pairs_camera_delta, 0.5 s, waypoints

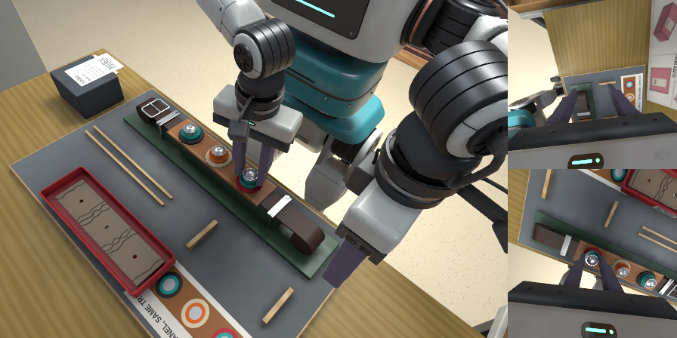R -6 7 620, -7 60 80, -89 -40 22, 35. L 127 109 432, -8 60 80, -67 56 -49, 74. Base. Camera 602, 7 -60 -79

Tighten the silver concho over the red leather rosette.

R: position x=+0 y=+0 z=+0 rotation rx=+4.5 ry=-38.0 rz=-50.1 | L: position x=+0 y=+0 z=+0 | base forward=+0 left=+0 turn_left=+0.0
